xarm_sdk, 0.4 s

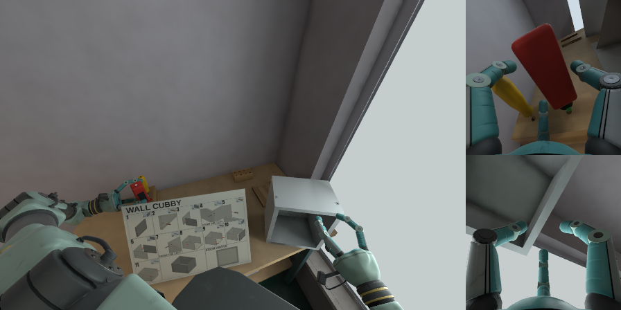R 463 -90 1060, 82 58 0, 0 0 100, 59, tips 0 -37 146, 33 19 146, -32 19 146. L 319 619 955, 83 -56 -6, -56 -83 4, 93, tips 0 55 146, 47 -27 146, -47 -27 147. Base. Head 28 36. Camera 100 44 1506, 71 38 -59, 47 -88 0
right.set_servo_cartesian([463.1, -90.3, 1060.0, 90.1, 0.1, 125.4])
right.set_gripper_position(351)
right.move_thumb(0.0, -37.2, 146.2)
right.move_index(32.6, 18.9, 146.1)
right.move_middle(-32.0, 18.9, 146.2)
left.set_servo_cartesian([319.2, 618.5, 954.6, 141.7, -85.9, 4.3])
left.set_gripper_position(554)
left.move_thumb(0.0, 54.8, 146.4)
left.move_index(46.7, -27.2, 146.5)
left.move_middle(-46.8, -27.2, 146.7)
base.move(0.0, 0.0, 0.0)
head.move(27.9, 36.1)

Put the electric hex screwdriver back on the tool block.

right.set_servo_cartesian([452.1, -108.4, 1051.5, 90.2, 0.1, 125.4])
right.set_gripper_position(353)
right.move_index(32.9, 18.9, 146.1)
right.move_middle(-32.3, 18.9, 146.3)
left.set_servo_cartesian([292.8, 633.3, 969.4, 141.6, -85.9, 4.3])
left.set_gripper_position(556)
left.move_thumb(0.0, 54.5, 146.4)
left.move_index(45.9, -27.5, 146.3)
left.move_middle(-46.5, -27.3, 146.6)
